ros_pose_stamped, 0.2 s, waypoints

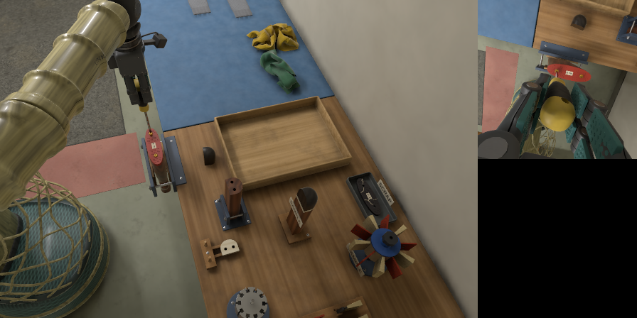R 624 87 316, 0 0 -100, 22 -98 0, 30. Base. Camera 821 -524 983, 5 53 -85, 100 -2 5
pose: {position: {x: 0.6238, y: 0.0873, z: 0.3163}, orientation: {x: 0.994, y: 0.110, z: 0.002, w: 0.002}}
gripper: {position: 0.0304}
base: {forward: 0.0000, left: 0.0000, turn_left: 0.000}

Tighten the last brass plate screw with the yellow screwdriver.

pose: {position: {x: 0.6233, y: 0.0876, z: 0.3176}, orientation: {x: 0.992, y: 0.130, z: 0.002, w: 0.002}}
gripper: {position: 0.0000}
base: {forward: -0.0001, left: 0.0000, turn_left: 0.000}
